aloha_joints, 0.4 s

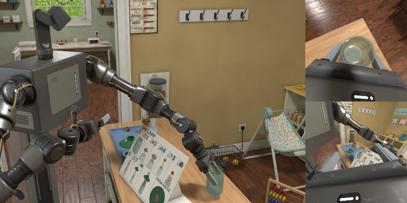R joints 28 50 -26 143 -42 19 -124, 316 -87 1241, -11 99 -7, 94 13 31, 110. L joints 59 18 -73 47 -31 -30 -92, 763 224 885, 60 -3 -80, -5 -100 1, 82. Torso joints 878. Camera 909 -1031 1712, -33 88 -34, 94 34 -1
[1.024, 0.319, -1.269, 0.821, -0.546, -0.527, -1.612, 0.74, 0.497, 0.877, -0.462, 2.488, -0.732, 0.335, -2.173, 1.00, 0.878]

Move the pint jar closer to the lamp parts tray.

[0.957, 0.568, -1.189, 1.266, -0.682, -0.750, -1.390, 0.65, 0.495, 0.879, -0.461, 2.489, -0.731, 0.336, -2.174, 1.00, 0.878]
